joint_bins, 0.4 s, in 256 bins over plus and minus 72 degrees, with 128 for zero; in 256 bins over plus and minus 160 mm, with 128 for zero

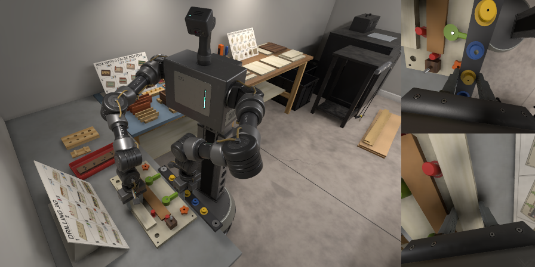R joints 87 -10 -119 62 -63 10 88, 548 17 32, 0 0 -100, 98 -21 0, 47. L joints 99 28 -117 127 -67 -8 84, 403 202 112, 0 0 -100, -98 20 0, 40. Torso joints 789. Base. Camera 867 587 948, -63 -45 -63, -61 79 4

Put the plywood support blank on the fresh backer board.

133 131 133 138 123 127 133 87 128 128 128 128 128 128 128 69 128 128 128 128
